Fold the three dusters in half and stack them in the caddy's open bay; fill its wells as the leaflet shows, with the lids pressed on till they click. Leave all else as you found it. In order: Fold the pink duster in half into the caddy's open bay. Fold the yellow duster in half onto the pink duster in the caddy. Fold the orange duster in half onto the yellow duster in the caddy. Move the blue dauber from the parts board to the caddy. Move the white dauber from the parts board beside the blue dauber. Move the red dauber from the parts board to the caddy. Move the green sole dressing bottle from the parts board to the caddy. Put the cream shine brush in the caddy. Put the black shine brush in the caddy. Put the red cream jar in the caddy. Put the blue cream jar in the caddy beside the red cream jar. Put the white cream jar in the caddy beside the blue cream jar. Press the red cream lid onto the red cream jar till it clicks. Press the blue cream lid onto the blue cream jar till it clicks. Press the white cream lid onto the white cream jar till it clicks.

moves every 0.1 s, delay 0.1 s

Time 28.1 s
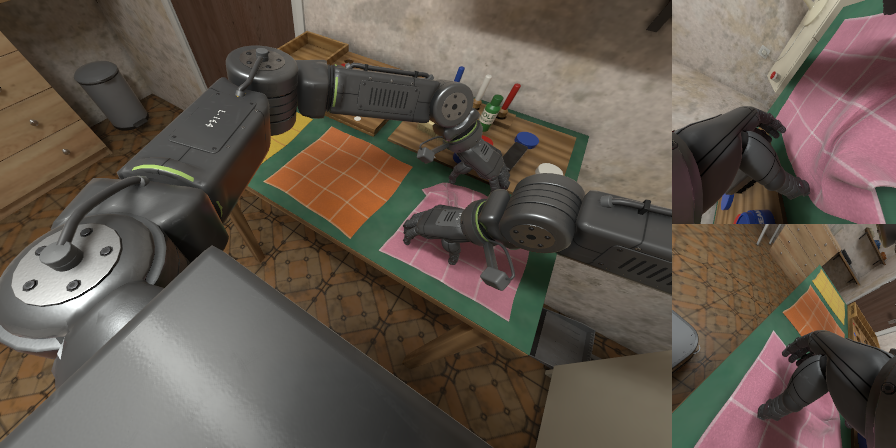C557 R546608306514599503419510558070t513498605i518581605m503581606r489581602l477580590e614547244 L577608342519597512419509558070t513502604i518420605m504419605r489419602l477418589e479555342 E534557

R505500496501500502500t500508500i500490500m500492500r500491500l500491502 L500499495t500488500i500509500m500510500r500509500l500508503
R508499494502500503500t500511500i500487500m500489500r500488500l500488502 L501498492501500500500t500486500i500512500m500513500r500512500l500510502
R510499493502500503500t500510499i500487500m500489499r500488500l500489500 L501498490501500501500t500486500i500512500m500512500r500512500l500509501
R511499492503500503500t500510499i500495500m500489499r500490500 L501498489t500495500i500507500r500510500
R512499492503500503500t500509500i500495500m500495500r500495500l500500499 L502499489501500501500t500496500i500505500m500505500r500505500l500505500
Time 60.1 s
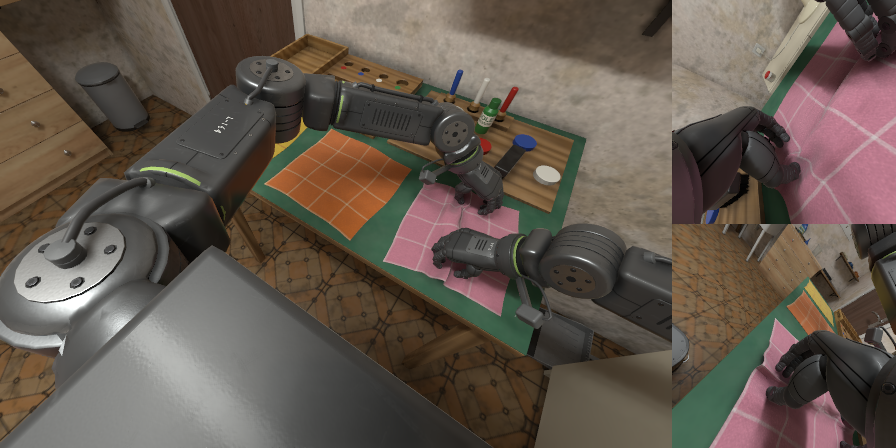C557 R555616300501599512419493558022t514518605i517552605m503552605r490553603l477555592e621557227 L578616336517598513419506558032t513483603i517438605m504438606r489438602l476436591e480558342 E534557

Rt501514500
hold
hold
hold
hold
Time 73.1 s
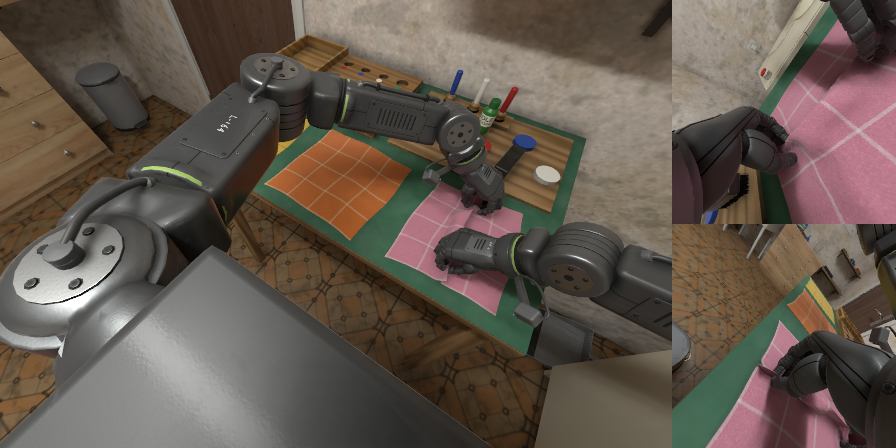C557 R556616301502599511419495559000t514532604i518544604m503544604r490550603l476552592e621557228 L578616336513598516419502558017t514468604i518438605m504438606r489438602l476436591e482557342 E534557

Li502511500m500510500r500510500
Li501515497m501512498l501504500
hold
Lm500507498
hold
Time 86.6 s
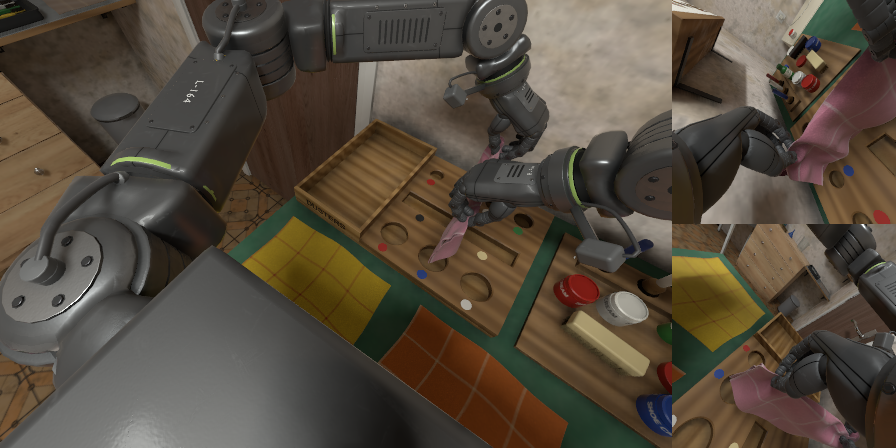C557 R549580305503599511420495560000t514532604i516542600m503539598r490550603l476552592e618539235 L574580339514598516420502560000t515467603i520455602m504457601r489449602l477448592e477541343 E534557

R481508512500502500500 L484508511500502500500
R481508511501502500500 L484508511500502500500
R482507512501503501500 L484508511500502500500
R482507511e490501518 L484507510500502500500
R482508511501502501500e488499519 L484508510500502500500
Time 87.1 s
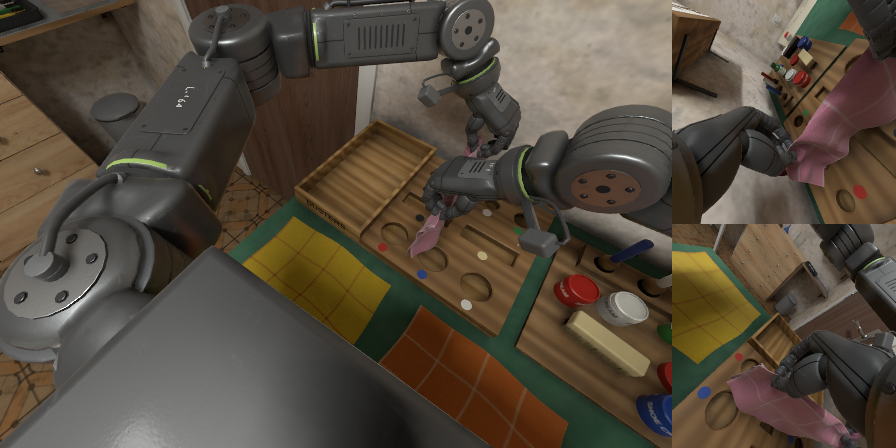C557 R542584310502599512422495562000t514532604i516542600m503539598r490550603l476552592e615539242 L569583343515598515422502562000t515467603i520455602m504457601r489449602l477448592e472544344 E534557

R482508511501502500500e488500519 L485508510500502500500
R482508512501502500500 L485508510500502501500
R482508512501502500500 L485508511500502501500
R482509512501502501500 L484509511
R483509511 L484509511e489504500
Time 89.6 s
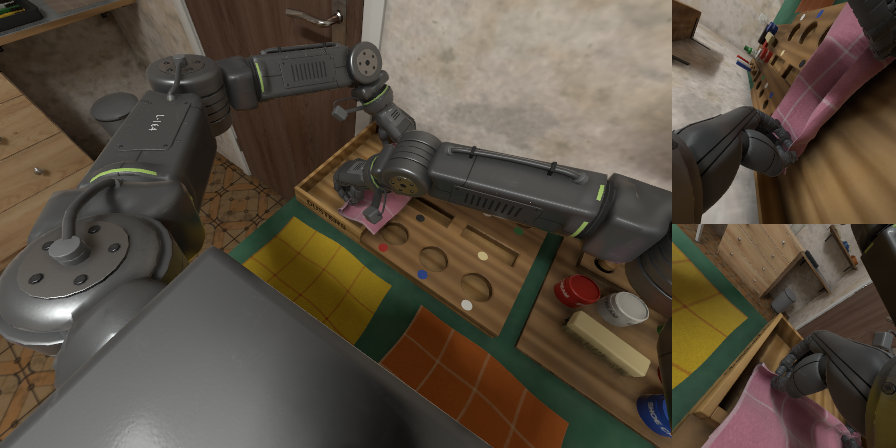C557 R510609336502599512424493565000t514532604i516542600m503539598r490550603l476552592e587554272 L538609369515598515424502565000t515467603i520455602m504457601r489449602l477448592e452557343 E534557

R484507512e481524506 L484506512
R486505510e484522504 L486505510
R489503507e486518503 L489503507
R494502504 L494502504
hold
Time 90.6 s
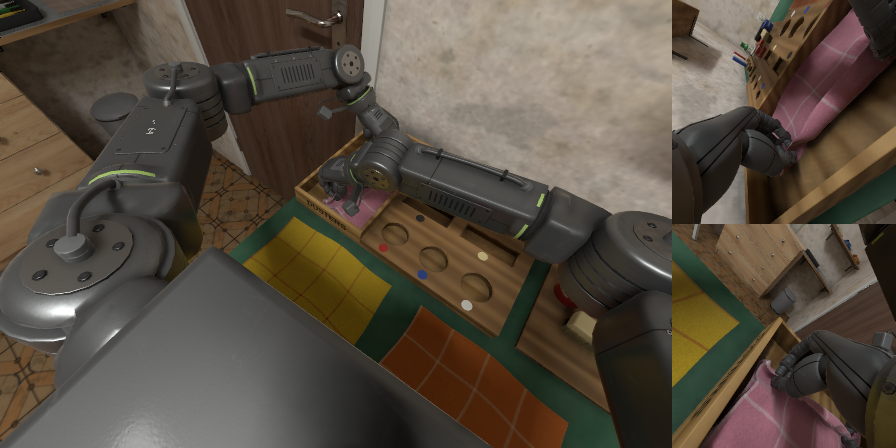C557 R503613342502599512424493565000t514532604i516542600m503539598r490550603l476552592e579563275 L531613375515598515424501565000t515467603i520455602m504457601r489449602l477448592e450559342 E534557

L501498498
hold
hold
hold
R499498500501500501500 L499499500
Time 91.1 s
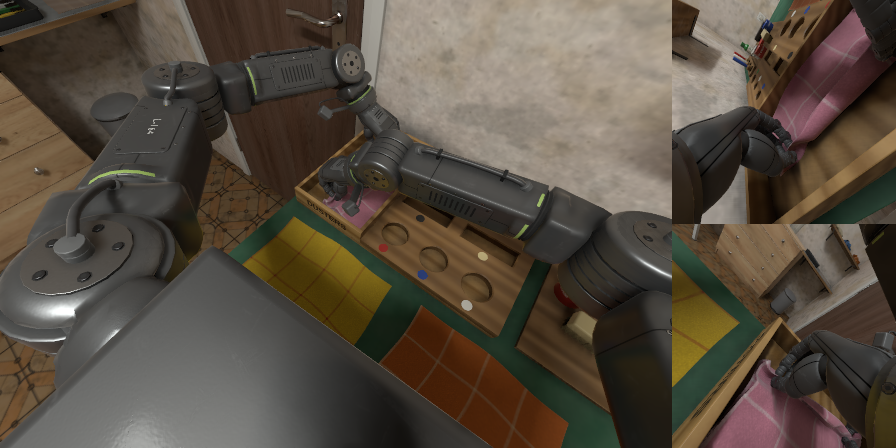C557 R503613342502599512424493565000t514532604i516542600m503539598r490550603l476552592e579563275 L532612374515598515424501565000t515467603i520455602m504457601r489449602l477448592e450559342 E534557

R498498501502500503500e500509498 L497498501
R496497503504500504500e499516497 L495497503
R495497503505500505500e500518496 L493497505500500501500
R495496503505500505500 L494497504
R496497502504500505500 L495497503
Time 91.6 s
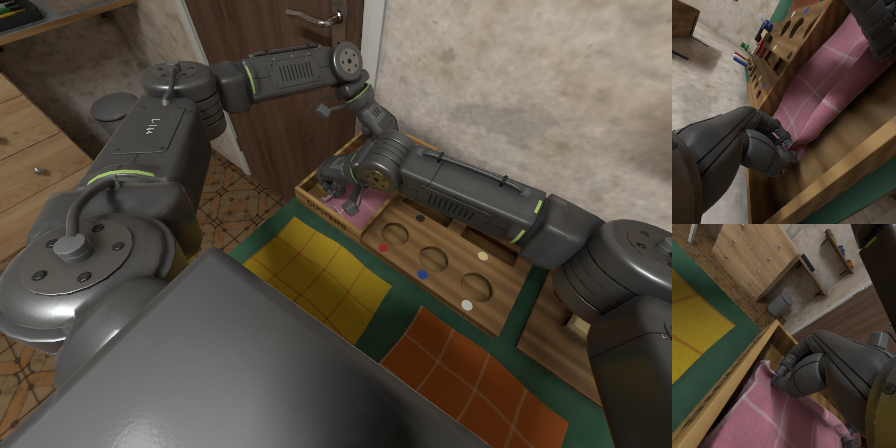C557 R502612344497599517425487565000t514532604i516542600m503539598r490550603l476552592e579567274 L530612376514598515424501565000t515467603i520455602m504457601r489449602l477448592e450558342 E534557

L497498501
hold
hold
R500499499
hold
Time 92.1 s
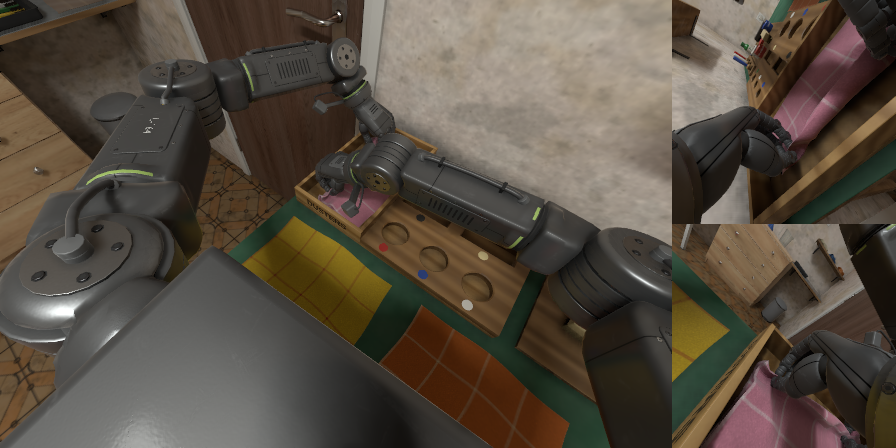C557 R501611345494598519425483564000t514532604i516542600m503539598r490550603l476552592e579568274 L529611377514598515424501565000t515467603i520455602m504457601r489449602l477448592e449558342 E534557

hold
Rt499487500i501505503m500511507
hold
hold
Rt500494500i501505503m500504502
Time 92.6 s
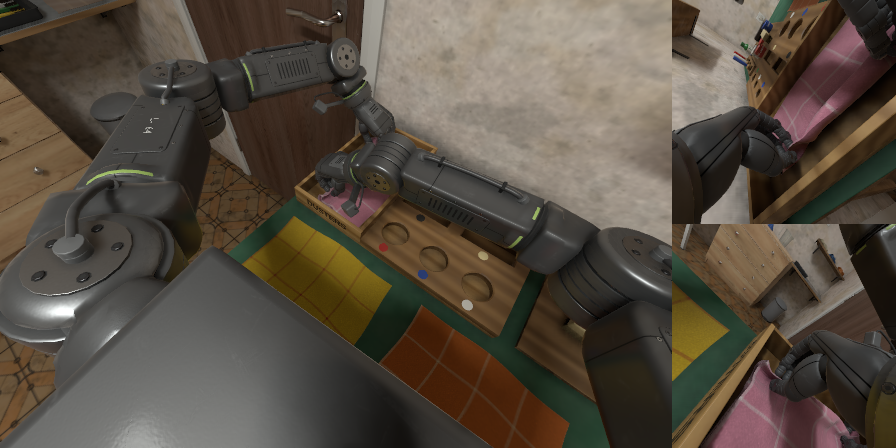C557 R501611345494598519425483564012t513522604i517546603m503548604r490550603l476552592e579568274 L529611377514598515424501565000t515467603i520455602m504457601r489449602l477448592e449558342 E534557

hold
L500499499501500500500
hold
hold
hold
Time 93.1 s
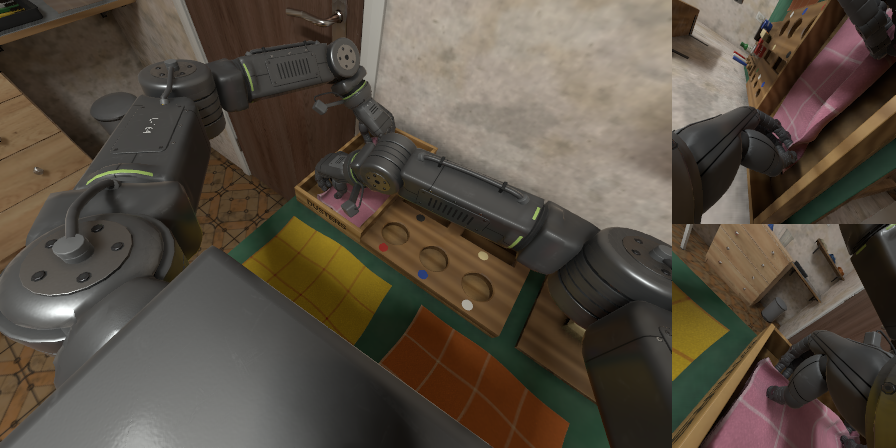C557 R501611345494598519425483564018t513519604i518550605m503550605r490550603l476552592e579568274 L529611377514598515424500565000t515467603i520455602m504457601r489449602l477448592e449558342 E534557

hold
hold
hold
R501499498
hold
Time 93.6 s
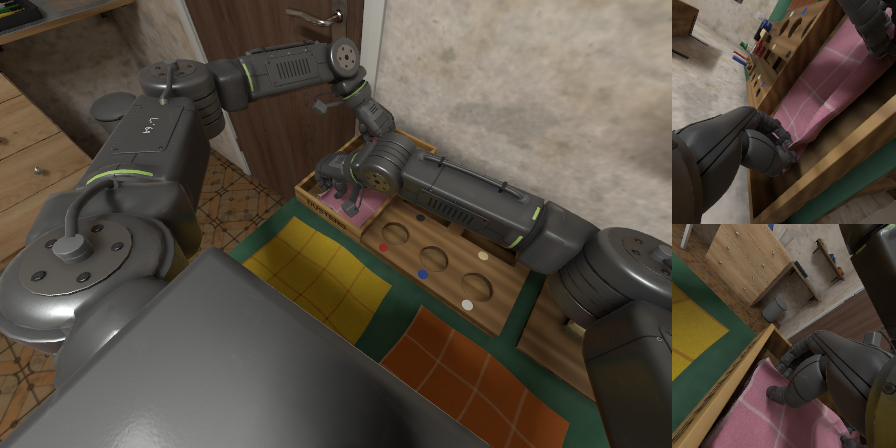C557 R501611345494598519425483564018t513519604i518550605m503550605r490550603l476552592e579568274 L529611377514598516424500565000t515467603i520455602m504457601r489449602l477448592e449558342 E534557

hold
hold
Lt500496499i498497503m499493505r500492500l500493500
Lt499502501i498485504m499487505r500490500l500490500
Lt499503501m499487504
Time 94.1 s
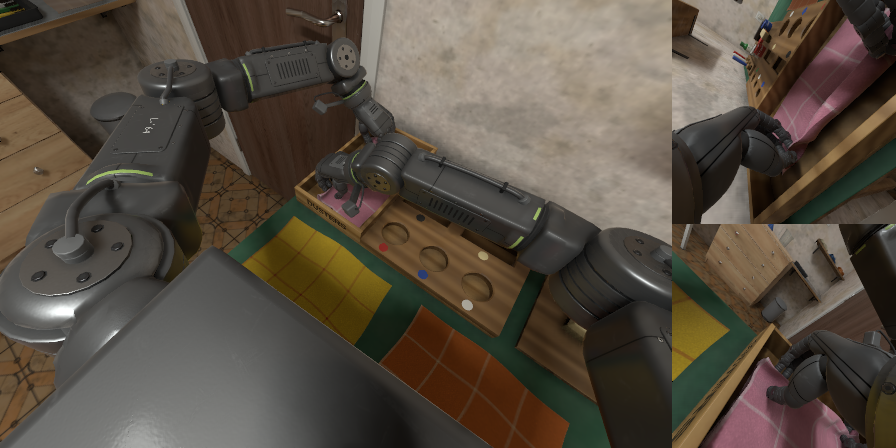C557 R501611345494598519425483564018t513519604i518550605m503550605r490550603l476552592e579568274 L529611377514598516424500565000t515467603i519454603m504454603r489446602l477445592e449558342 E534557

Lt499505502i499489501m500489501
hold
hold
hold
hold
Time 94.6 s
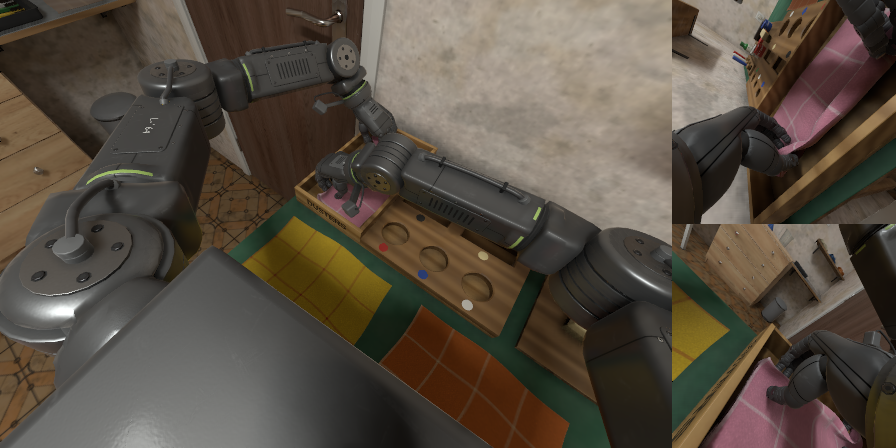C557 R501611345494598519425483564018t513519604i518550605m503550605r490550603l476552592e579568274 L529611377514598516424500565018t514471605i518441605m503441605r489439602l477438592e449558342 E534557

hold
R499496499 L500495499
R497493500 L499492499
R496488501 L497487501
R494485502500501500500 L495484502500501501500
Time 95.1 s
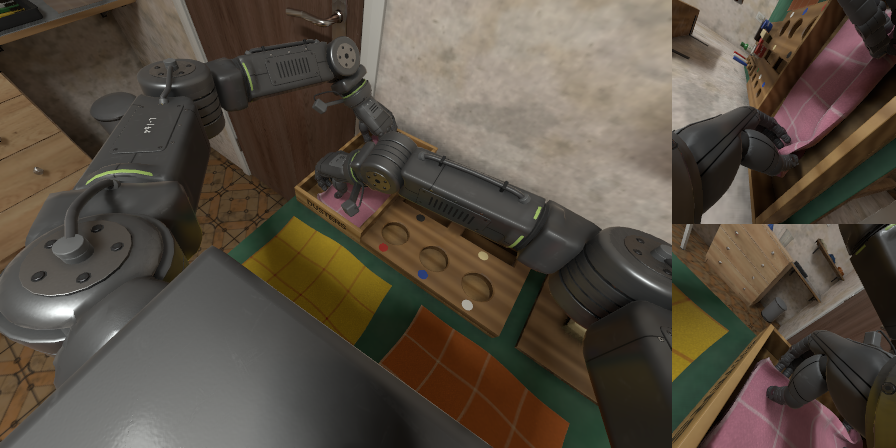C557 R501610345494598519425483564018t513519604i518550605m503550605r490550603l476552592e578567274 L529610377514598516424500565018t514471605i518440605m503440605r489439602l477438592e449558342 E534557

R494483504 L494482503
R494482504 L493481503
R495481503 L494481501500500500500e497489500
R496481500 L495481499e497491500
R498481497 L498481496e496491499
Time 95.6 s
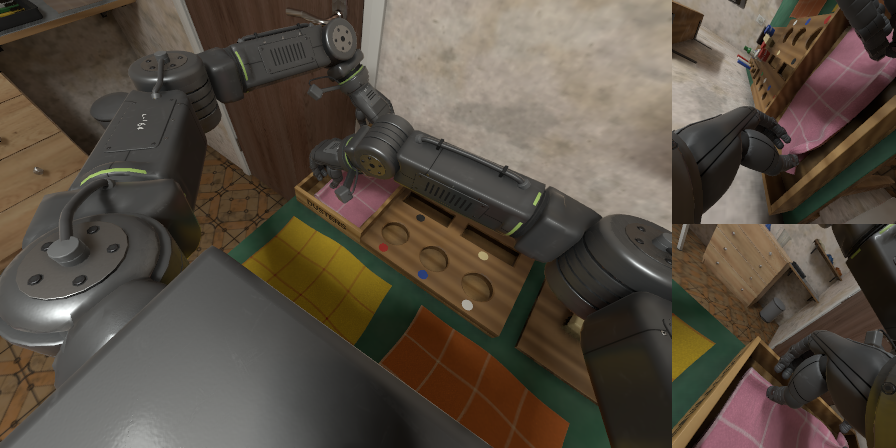C557 R498603347494598519426483565018t513519604i518550605m503550605r490550603l476552592e576564276 L526603379514598515425500566018t514471605i518440605m503440605r489439602l477438592e447554342 E534557

R501481495 L500481493
R502481494 L501481492
R503481493 L501481492
R503481493e506483500 L501481492
R502482492e505478501 L501482492
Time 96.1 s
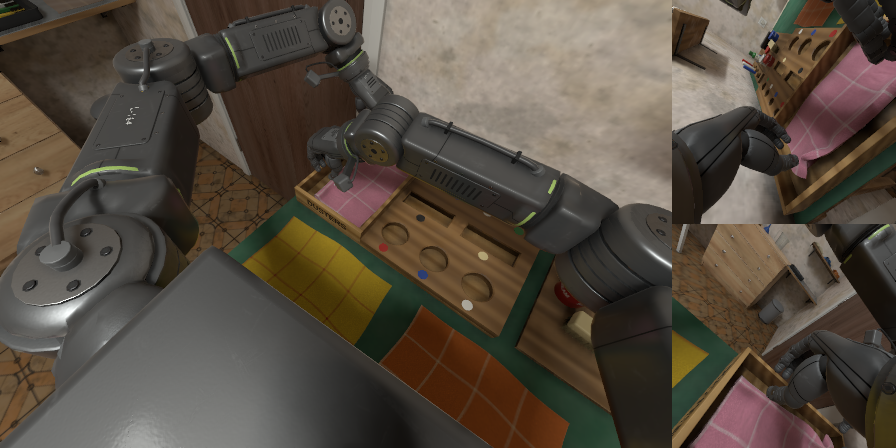C557 R499596345494598519426483565018t513519604i518550605m503550605r490550603l476552592e578561276 L526596377514598515425500566018t514471605i518440605m503440605r489439602l477438592e446552342 E534557

R502485494e504479501 L502484493
R502489494 L501488494
R501493497 L501492496
R501496498
hold
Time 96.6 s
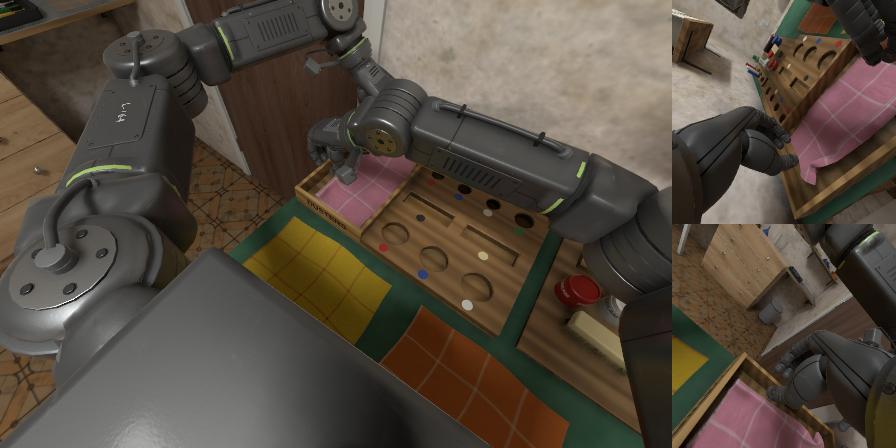C557 R499590343494598519426483565018t513519604i518550605m503550605r490550603l476552592e580554276 L526590375513598515425500566018t514471605i518440605m503440605r489439602l477438592e445549342 E534557

hold
R500499498 B499500500
B494500500
B484500500
B471500500
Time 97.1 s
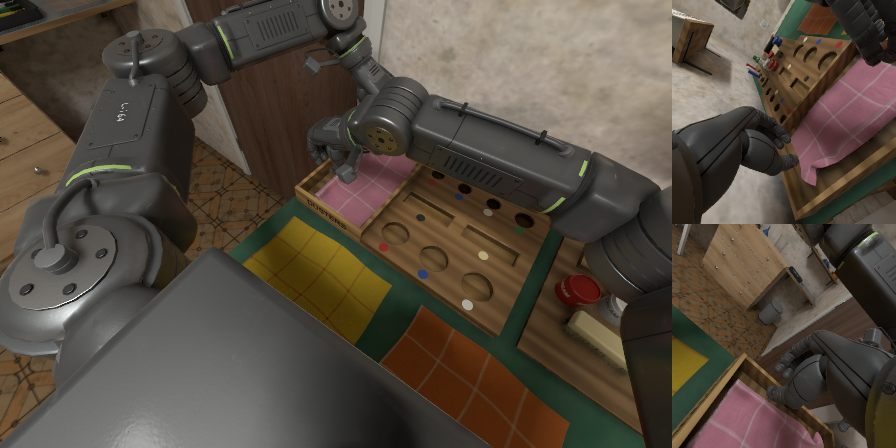C557 R499590343494598519426483565018t513519604i518550605m503550605r490550603l476552592e579554275 L526590374513598515425500566018t514471605i518440605m503440605r489439602l477438592e445549342 E534557

B459500500
B449500500
B442500501
B436500501
B432500501
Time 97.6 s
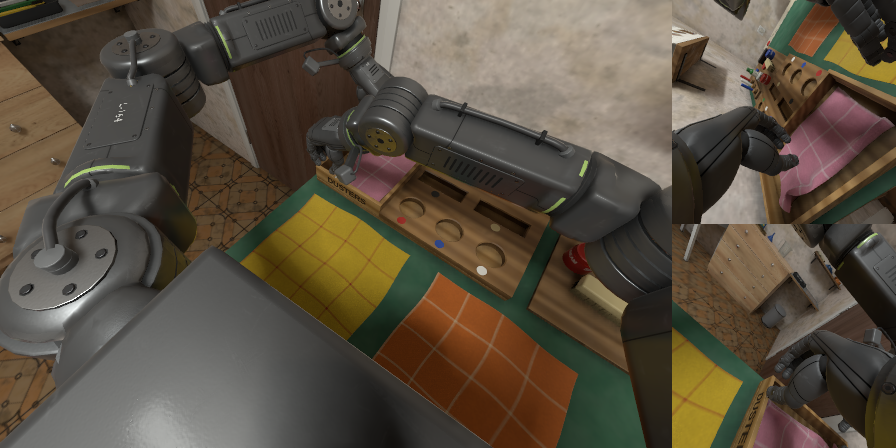C557 R499590343494598519426483565018t513519604i518550605m503550605r490550603l476552592e580553276 L526590374514598515425500566018t514471605i518440605m503440605r489439602l477438592e444549342 E534557

B430500500
B432500500
B435500500
B440500500
B448500500
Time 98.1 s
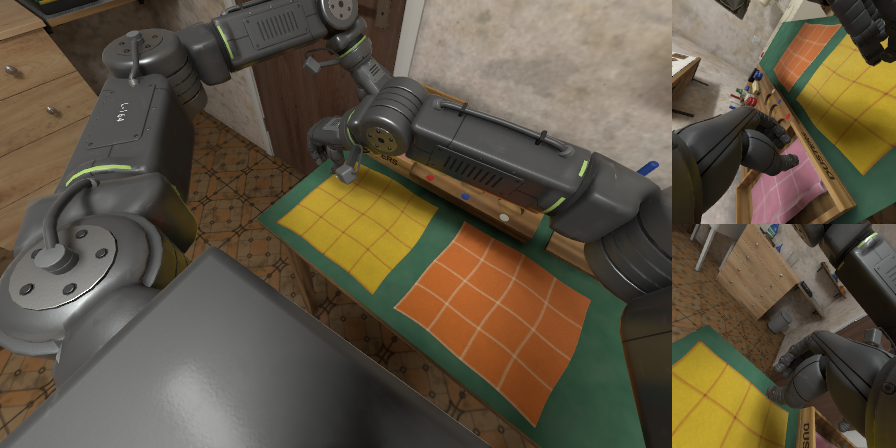C557 R499590343494598519426483565018t513519604i518550605m503550605r490550603l476552592e580554276 L526590375514598516425500566018t514471605i518440605m503440605r489439602l477438592e445549343 E534557

B458500500
B468500501
B480500501
hold
hold
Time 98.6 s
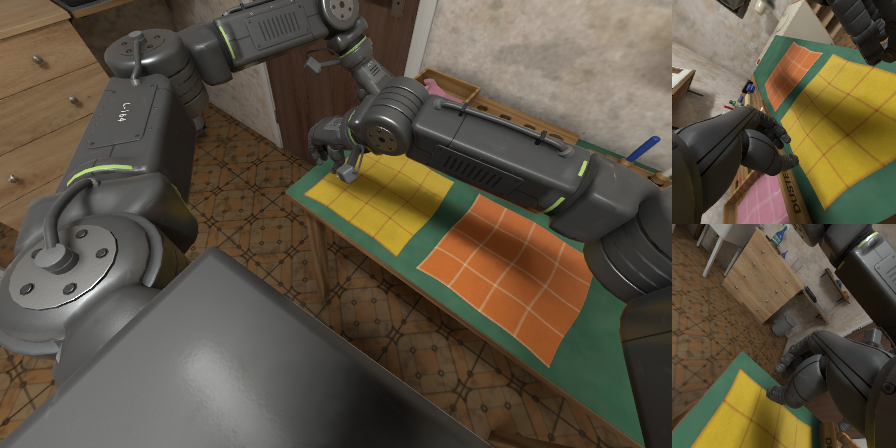C557 R500590344494598519426483565018t513519604i518550605m503550605r490550603l476552592e581554277 L527590375514598516425500566018t514471605i518440605m503440605r489439602l477438592e446550343 E534557

hold
hold
hold
hold
hold
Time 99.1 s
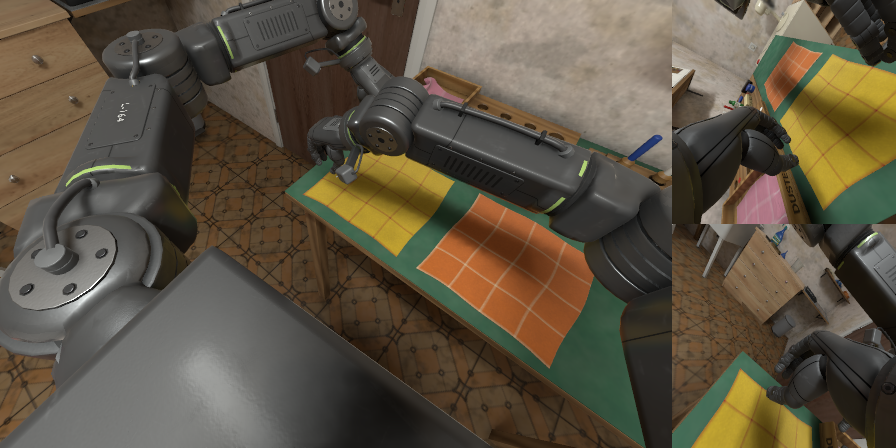C557 R499590343494598519426483565018t513519604i518550605m503550605r490550603l476552592e580554276 L526590374514598515425500566018t514471605i518440605m503440605r489439602l477438592e445549342 E534557

hold
R504503497499500499500t499503500i500507500m500507500r500507500l500508500 L504503498t498508500i500502500m500502500r500502500l500502500
R507506495499500498500t499497500i500513500m500513500r500511500l500511500 L508506496t498513500i500496500m500496500r500497500l500497500
R511511493498500497500t499491500i500518500m500517500r500516500l499514501 L513511494500500499500t499518500i500491500m500491500r500491500l500492500
R515514491497500496500t500485500i500519500m500518500r500517500l500518499 L517514493t500519499i500485500m500485500r500487500l500487500
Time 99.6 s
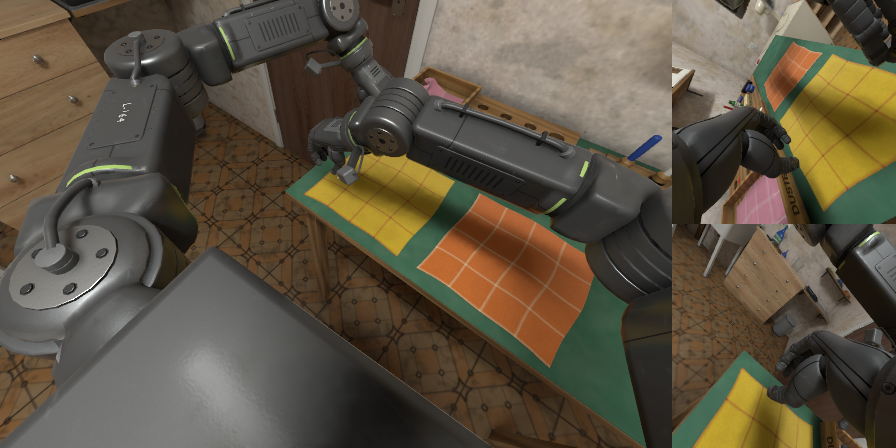C557 R501591343495598518426484565027t513519604i518558605m503558605r489558603l476560592e581554275 L528591374514598515425500566028t513480605i518439605m503439605r489439602l477437592e446550342 E534557

R517517491496500496500t500484500i500516500m500517500r500514500l500516498 L519516492499500499500t500517499i500485500m500485500r500486500l500487499
R518517490496500496500r500512499l501511498 L521517492499500499500r500490500
R518517490496500496500 L521518491t500506500
R518517490496500495500l501502499 L521518492500500499500l500498499
R518518490496500495500 L520518492500500499500
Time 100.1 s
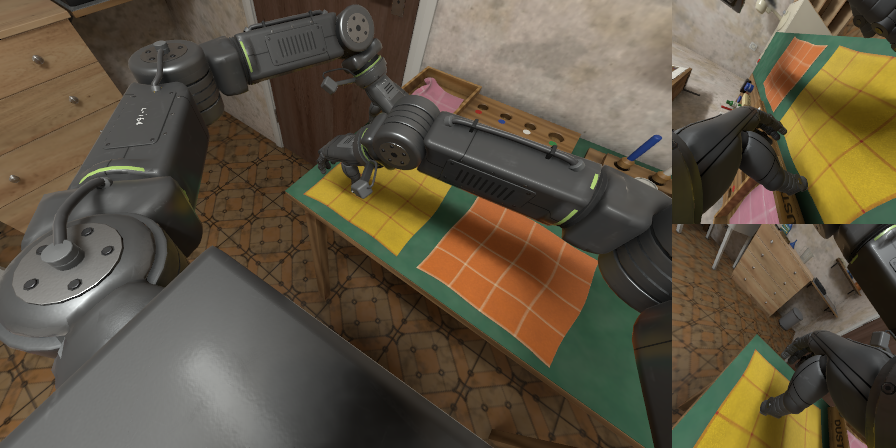C557 R508599339501599513425492566063t512501605i518577605m503578606r489577602l476579590e585556273 L536599371515598514425502566064t513499604i518423605m503423605r489423602l477423591e452554343 E534557

R517519491496500495500 L520518493
R515520492497500496500 L518520493499500499500
R513521492497500497500 L516521494
R510523494 L511523496e513510500
R507525496499500499500 L508524498e512508500
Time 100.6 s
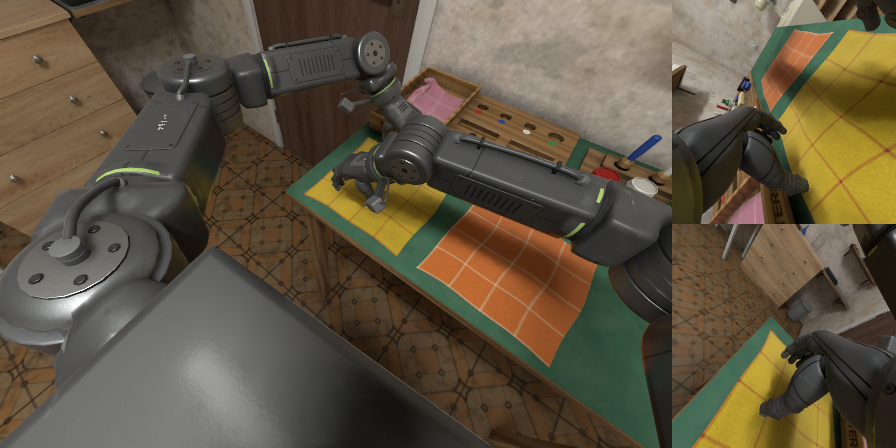C557 R514607336507599508425500566064t512501604i518577605m503578605r489578602l478576591e588559271 L543607369516598513425503566064t513499605i518423605m503422605r489422602l477421590e458558343 E534557

R503522498 L504521500
R501517499 L502517500
R500509499 L501510499
hold
hold
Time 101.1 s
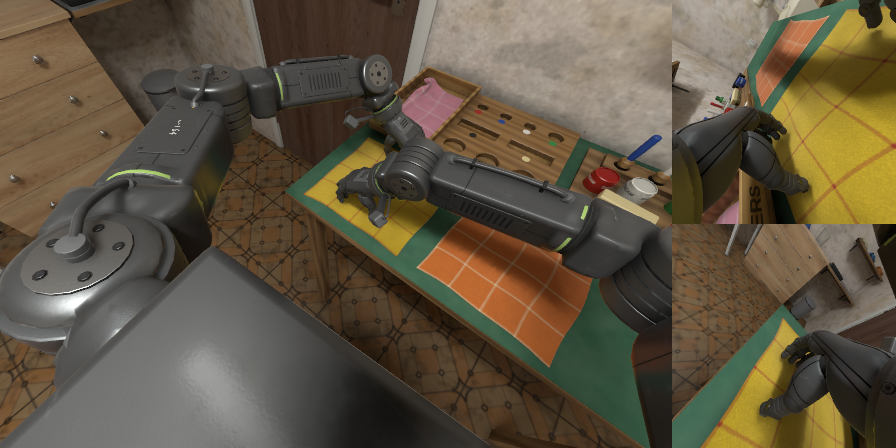C557 R515615335507599507425501566064t512501604i518577605m503578605r489578602l478576591e588563270 L545615369516598513425504566064t513499605i518423605m503422605r489422602l477421590e460561343 E534557

hold
hold
hold
hold
hold
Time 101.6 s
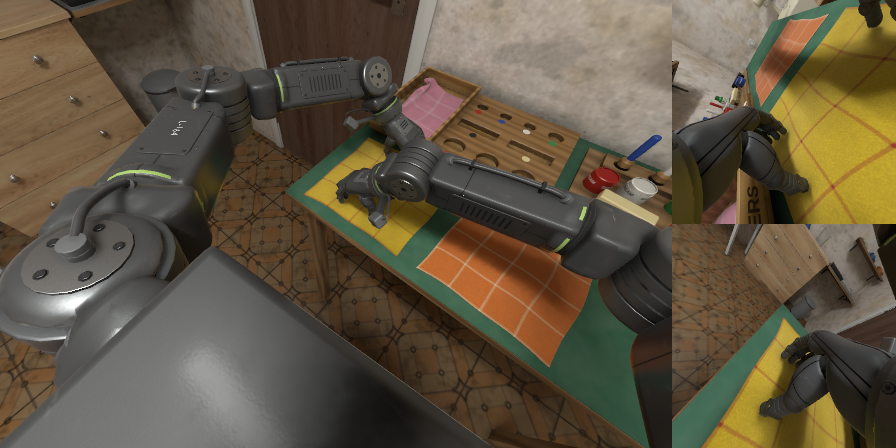C557 R515615335507599507425501566064t512501604i518577605m503578605r489578602l478576591e588563270 L545615369516598513425504566064t513499605i518423605m503422605r489422602l477421590e460561343 E534557

hold
hold
L500499499
hold
hold
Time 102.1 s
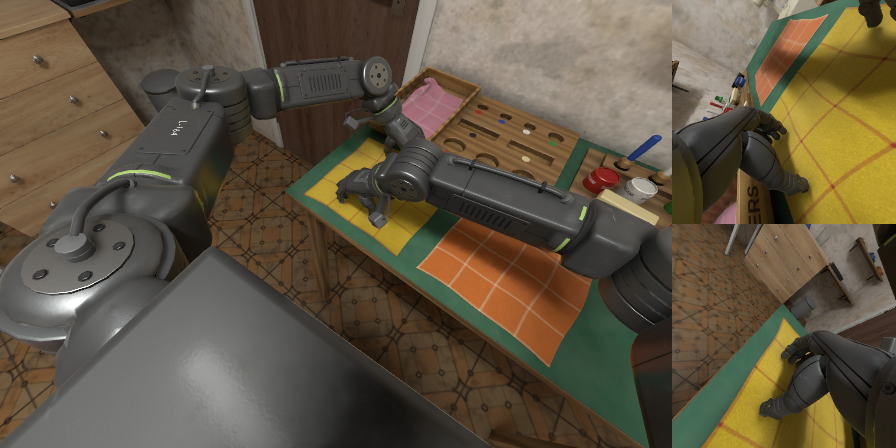C557 R515615335507599507425501566064t512501604i518577605m503578605r489578602l478576591e588563270 L545615369516598513425504566064t513499605i518423605m503422605r489422602l477421590e460561343 E534557

hold
hold
hold
hold
hold
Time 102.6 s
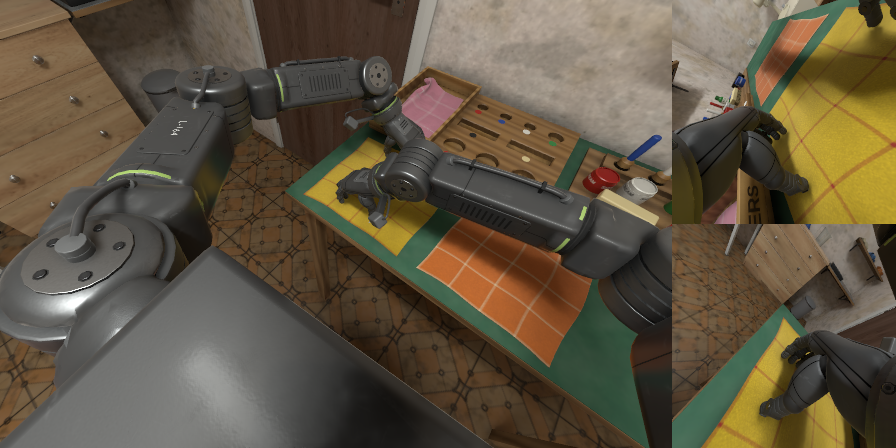C557 R515615335507599507425501566064t512501604i518577605m503578605r489578602l478576591e588563270 L545615369516598513425504566064t513499605i518423605m503422605r489422602l477421590e460561343 E534557

hold
hold
hold
hold
R501500499
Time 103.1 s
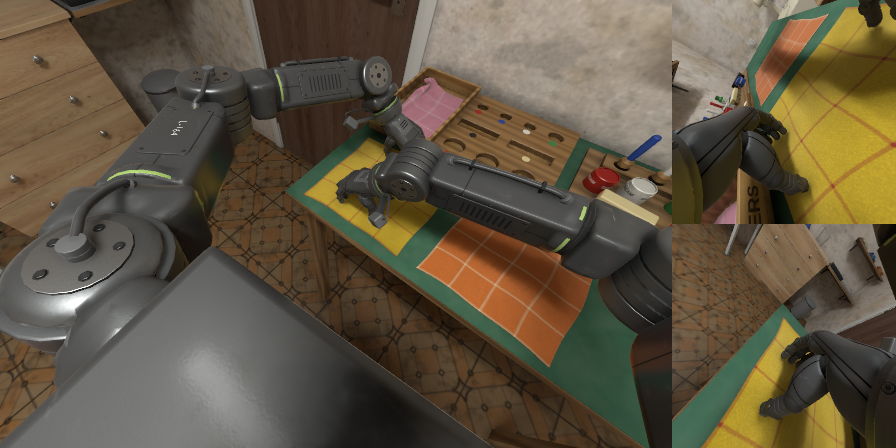C557 R515615335507599507425501566064t512501604i518577605m503578605r489578602l478576591e588563270 L545615369516598513425504566064t513499605i518423605m503422605r489422602l477421590e460561343 E534557

R501501499 L500500499
R501503499 L501502499
R500503499 L501503499
R500503499 L501503499
R500503499 L501502499
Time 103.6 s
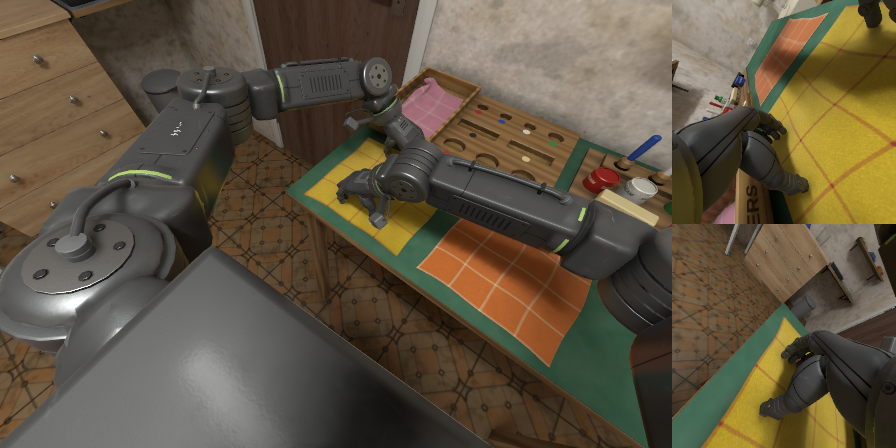C557 R516616336507599507425501566064t512501604i518577605m503578605r489578602l478576591e588563270 L545616369516598513425504566064t513499605i518423605m503422605r489422602l477421590e460561343 E534557

L500502499
R500503499i500501500
L500502500500500499500t500499500
hold
hold
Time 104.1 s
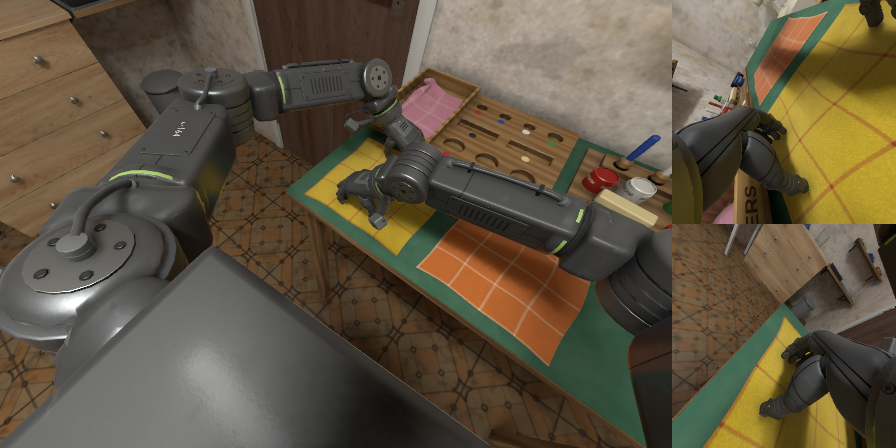C557 R515616336506599508425500566064t512501604i517577605m503578605r489578602l478576591e588564271 L545616370516598513425503566065t513500604i518423605m503422605r489422602l477421590e460562344 E534557

R501502499 Lt500498500
L500503499t500497501
hold
Lt500496501
Lt500495501
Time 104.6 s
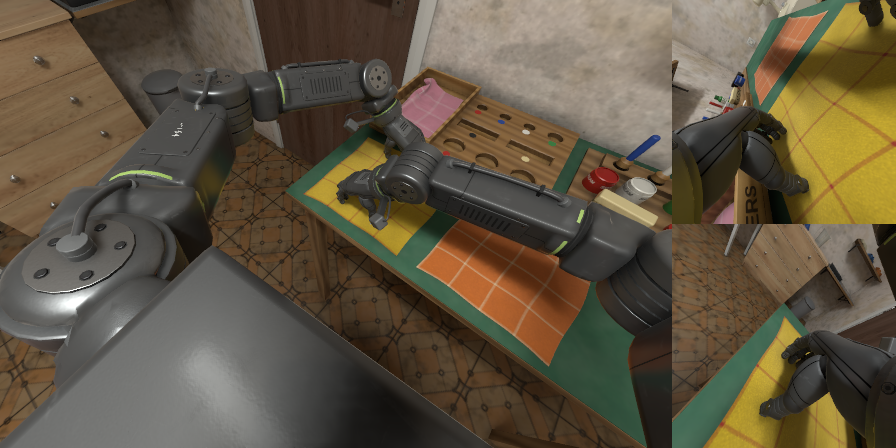C557 R516616336506599508425500566064t512501605i517577605m503578605r489578602l478576591e588564271 L545616370516598514425503566064t512500605i518423605m503422605r489422602l477421590e460562344 E534557

Lt501495500
Lt501494500
Lt501494499
L501502499
L501502499t502490499
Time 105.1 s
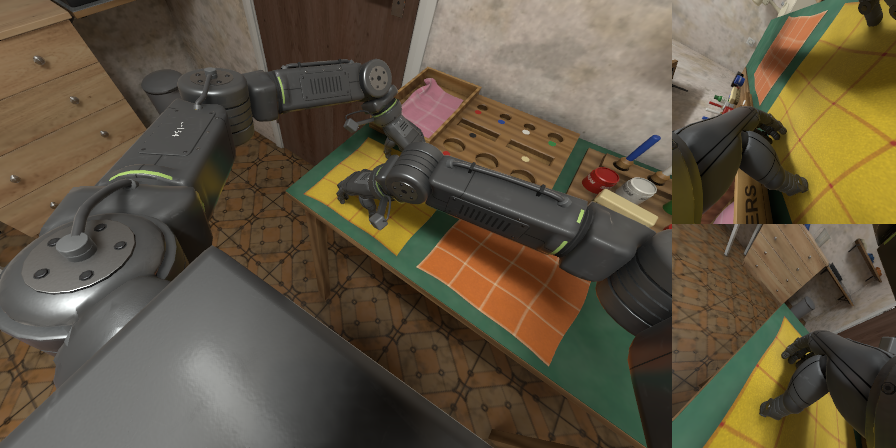C557 R516616336506599508425500566064t512501605i517577605m503578605r489578602l478576591e588564271 L545616370516598514425503566064t512499604i518423605m503422605r489422602l477421590e460562344 E534557

Lt503480500
Lt503478500
hold
Lt503483500
hold
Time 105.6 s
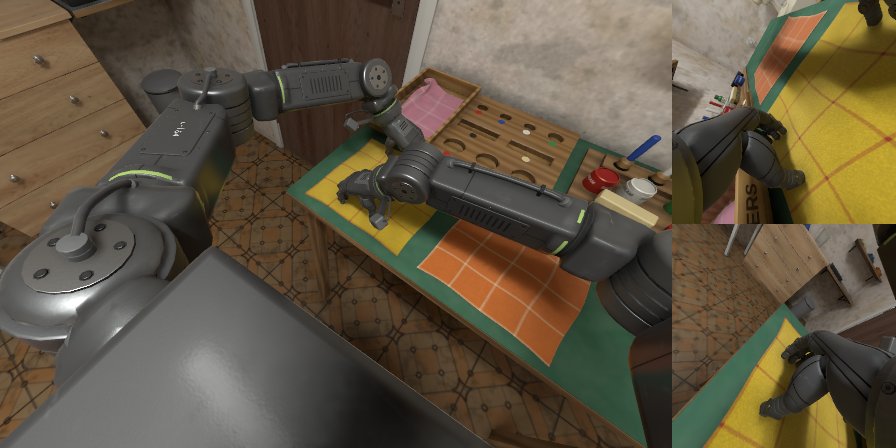C557 R516616336506599508425500566064t512501605i517576605m503578605r489578602l478576591e588564270 L545616370516598514425503566054t513489605i518423605m503422605r489422602l477421590e460561344 E534557

hold
hold
hold
hold
Ri500488500m500488500r500487500l496501500
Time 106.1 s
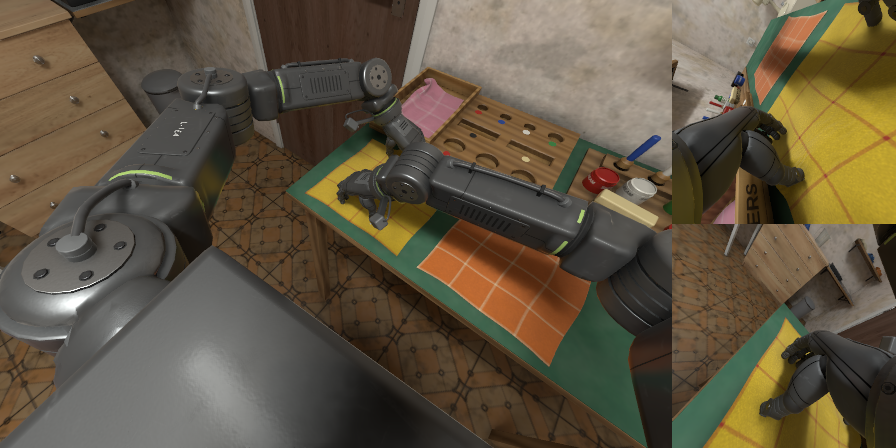C557 R516616336506599508425500566064t512501605i517577605m503578605r489578602l478576591e588564270 L545616370516598514425503566053t513489605i518423605m503422605r489422602l477421590e461561344 E534557

Ri501487501m500488501r499487501l495492502
Ri502490502m499490502r499487501
Ri502490502m500490502r500489501l498491502
Ri502488501m500489500r501488500l501491501
Ri501486500m500488499r501490499l502492500
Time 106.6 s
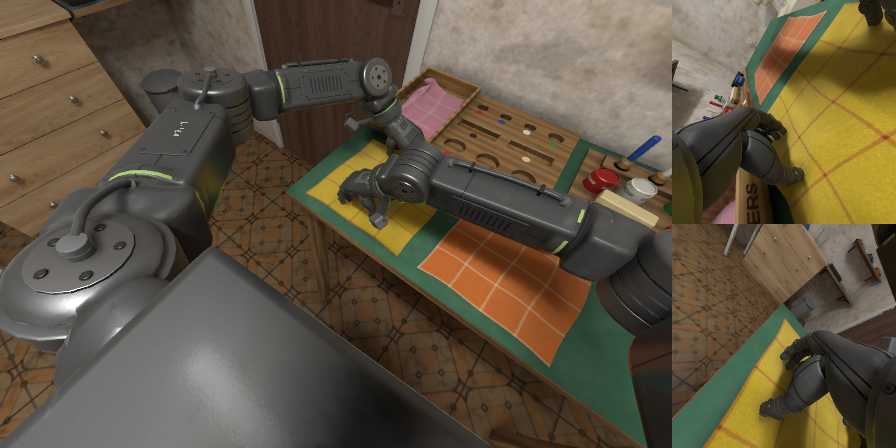C557 R516616336506599508425499566056t512501605i518573607m503567608r489561603l473567593e588564270 L545616370516598514425503566053t513488605i518423605m503422605r489422602l477421590e461561343 E534557

Ri500485500m500486498
Rm501488498l502496499
Rl502496499
Ri500483499l502495499
Rl501496499
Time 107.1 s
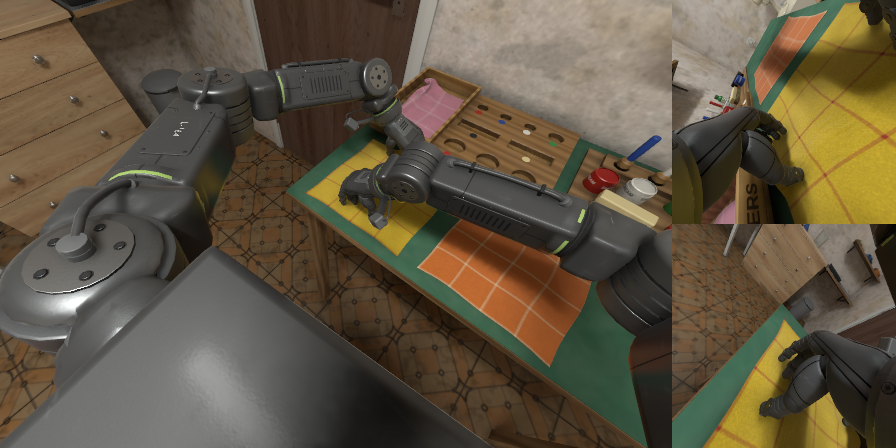C557 R516616336506599508425499566046t512501605i519571608m504550606r490553602l476558593e588564270 L545616370516598514425503566053t513488605i518423605m503422605r489422602l477421590e461561343 E534557

Ri499483499
Ri499483498
Ri499483498
Ri500483498
hold
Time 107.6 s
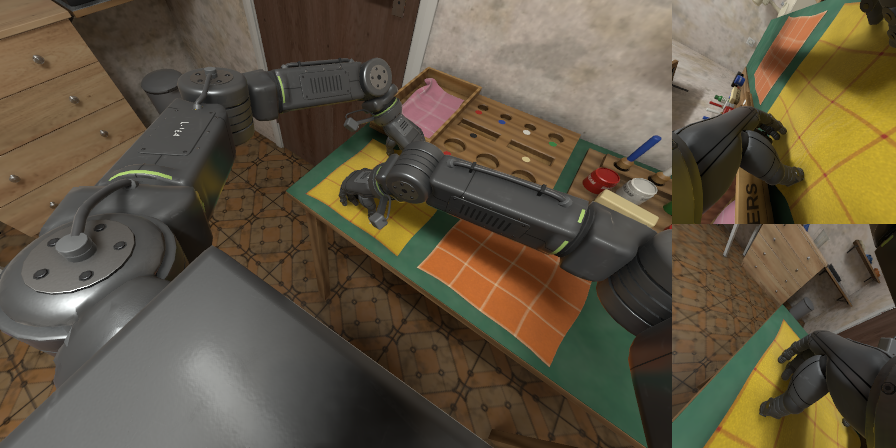C557 R516616336506599508425499566044t512501605i518567608m504548605r490553602l477554592e589564270 L545616370516598514425503566053t513488605i518423605m503422605r489422602l477421590e461561343 E534557

hold
hold
Ri499485498
R502503497 L502502497
hold
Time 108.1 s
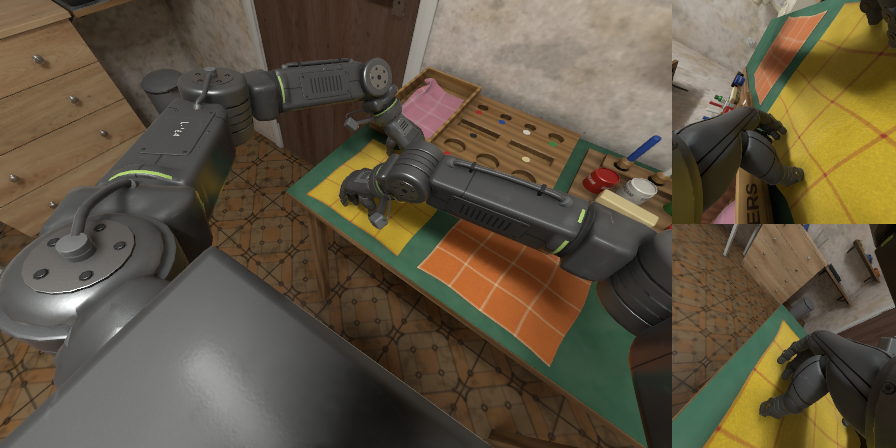C557 R516616336506599508425499566043t512501605i519566608m504548605r490553602l477554592e589564270 L545616370516598514425503566053t513488605i518423605m503422605r489422602l477421590e461561343 E534557

Ri500485498 L502501497
R502502498i500485498
hold
Ri499486498
Ri499486497
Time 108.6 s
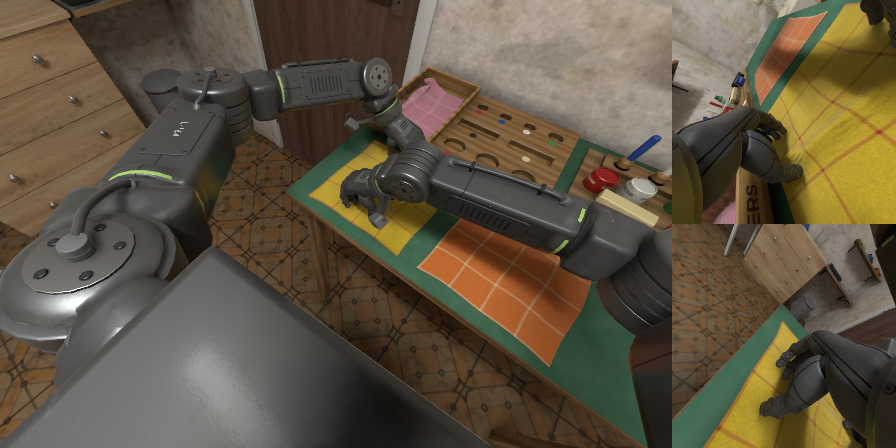C557 R515615336506599508425499566039t512501605i519558607m504548605r490553602l477554592e588563270 L545616369516598514425503566048t513484605i518423605m503422605r489422602l477421590e460561343 E534557

hold
hold
hold
hold
Lt502496499
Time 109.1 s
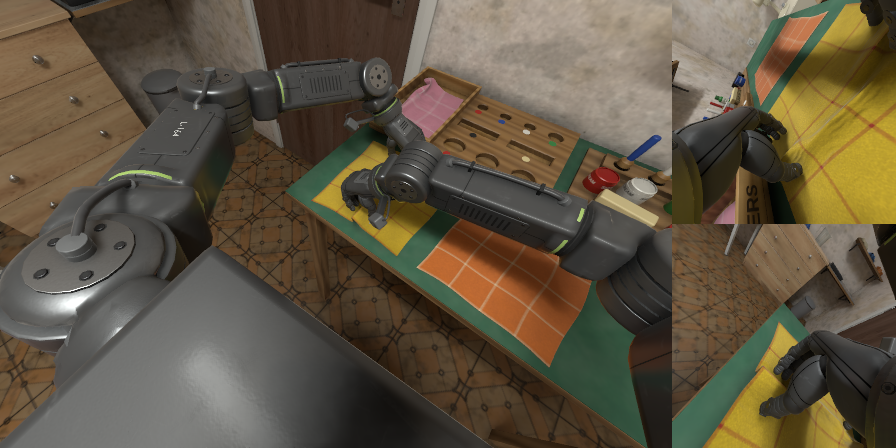C557 R516616336507599507425500566034t512501605i518546605m504548605r490553602l477554592e588563270 L545616369516598513425504566047t514483605i518423605m503422605r489422602l477421590e460561343 E534557

Lt502490499
hold
hold
hold
hold
